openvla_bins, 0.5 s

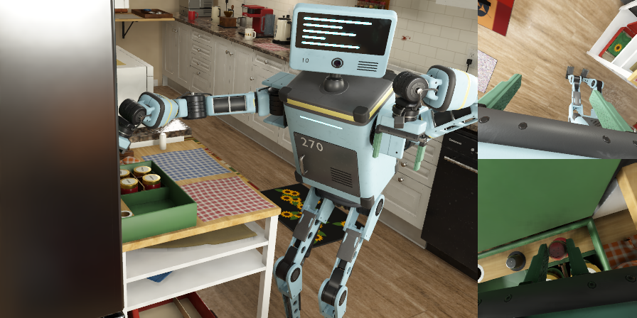R -460 19 1733, -50 85 13, -43 -38 82, 29. L 437 1 1418, -6 92 39, -77 -29 57, 110. Base. Camera 848, 6 -92 -39

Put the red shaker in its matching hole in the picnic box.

127 133 128 128 128 128 0 128 128 128 128 128 128 255 128 128 128
